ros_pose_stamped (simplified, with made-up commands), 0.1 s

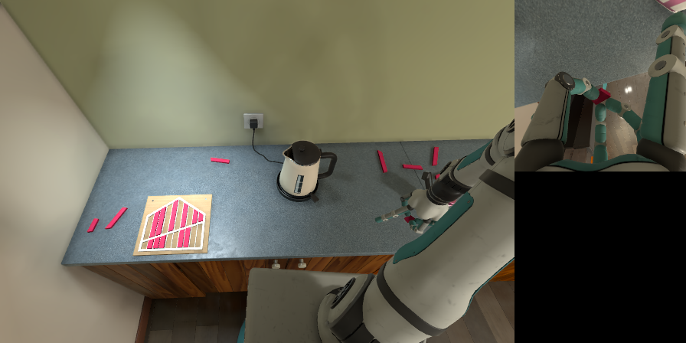R 392 -300 152, 0 -1 -100, -91 -40 0, 16, tips 0 -17 133, 109 -35 133, 9 13 133, -9 13 133, -106 -34 135. Base. Camera 15 189 905, 59 3 -81, 6 -100 0
pose: {position: {x: 0.3918, y: -0.3005, z: 0.1517}, orientation: {x: 0.838, y: -0.546, z: 0.002, w: 0.002}}
gripper: {position: 0.0165}
thumb: {thumb_x: 0.0000, thumb_y: -0.0167, thumb_z: 0.1333}
index: {index_x: 0.1093, index_y: -0.0355, index_z: 0.1325}
middle: {middle_x: 0.0094, middle_y: 0.0132, middle_z: 0.1332}
ring: {ring_x: -0.0088, ring_y: 0.0131, ring_z: 0.1333}
little: {little_x: -0.1063, little_y: -0.0340, little_z: 0.1352}
base: {forward: 0.0000, left: 0.0000, turn_left: 0.000}

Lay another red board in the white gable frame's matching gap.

pose: {position: {x: 0.3853, y: -0.2369, z: 0.1521}, orientation: {x: 0.861, y: -0.509, z: 0.000, w: -0.002}}
gripper: {position: 0.0125}
thumb: {thumb_x: 0.0000, thumb_y: -0.0141, thumb_z: 0.1317}
index: {index_x: 0.1101, index_y: -0.0353, index_z: 0.1320}
middle: {middle_x: 0.0085, middle_y: 0.0112, middle_z: 0.1321}
ring: {ring_x: -0.0087, ring_y: 0.0111, ring_z: 0.1323}
little: {little_x: -0.1094, little_y: -0.0349, little_z: 0.1323}
base: {forward: -0.0001, left: 0.0001, turn_left: 0.000}
